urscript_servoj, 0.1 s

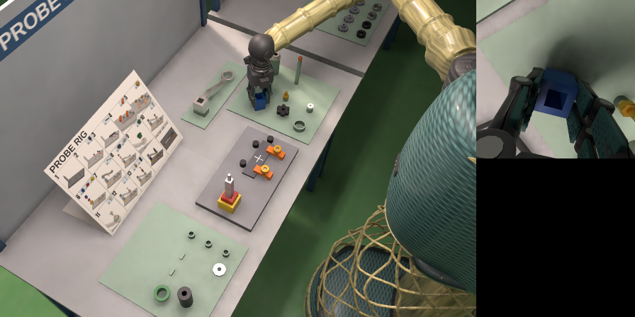R joints 84 64 80 113 82 77 -76, 653 -340 50, -1 1 -100, -82 -58 1, 40. Torso joints 750. Base. Camera 401 727 1281, 16 -53 -83, -95 -31 1
servoj([1.4678, 1.1184, 1.3896, 1.9651, 1.4369, 1.3395, -1.3227])
rq_move(165)
set_torso([0.750])
set_base([0.000, 0.000, 0.0000])

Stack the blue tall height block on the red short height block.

servoj([1.4692, 1.1153, 1.4149, 1.9816, 1.4374, 1.3703, -1.3221])
rq_move(194)
set_torso([0.748])
